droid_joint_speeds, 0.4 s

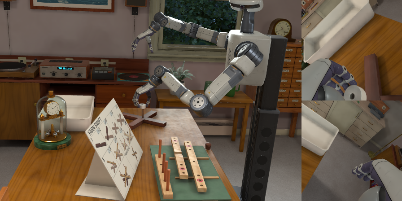R joints 98 51 -81 97 -110 79 -133, 626 -246 363, 0 0 -100, 100 0 0, 96, tips 15 -12 123, 21 106 124, 4 106 125, -13 107 122, -28 104 102. L joints 40 14 -47 94 12 -87 46, 600 49 103, 0 0 -100, -100 0 0, 33, tips 16 -22 125, 21 -70 125, 4 -70 126, -13 -64 122, -28 -66 109. Torso joints 743. Base. Camera 509 1983 747, 2 -95 -30, -100 -4 5

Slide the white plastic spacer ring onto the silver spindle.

[0.00, 0.00, 0.00, 0.00, 0.00, 0.00, 0.00, 0.00, 0.000, 0.000, 0.000, 0.000, 0.000, 0.000, 0.000, 0.000, 0.000, 0.000, 0.000, 0.000, 0.000, 0.000, 0.000, -0.04, -0.01, -0.02, 0.00, -0.04, 0.02, 0.03, 0.80, 0.000, 0.000, 0.000, 0.000, 0.000, 0.000, 0.000, 0.000, 0.000, 0.000, 0.000, 0.000, 0.000, 0.000, 0.000, 0.000, 0.000, 0.000, 0.000]
